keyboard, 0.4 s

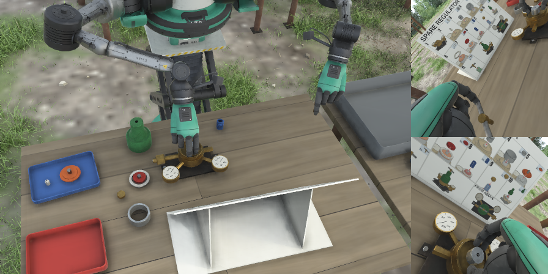R -8 891 718, 1 100 1, 14 1 -99, 32, tips 15 23 124, 23 70 125, 6 70 125, -10 41 66, -21 39 59. L 381 840 857, 0 100 1, 32 -1 95, 43, tips 15 -8 125, 15 -85 125, 6 -45 63, -10 -43 56, -22 -42 51. Base. Camera 982, 3 76 64, 100 -4 0

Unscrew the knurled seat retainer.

R> a1 s1 e50 x1 L> x15
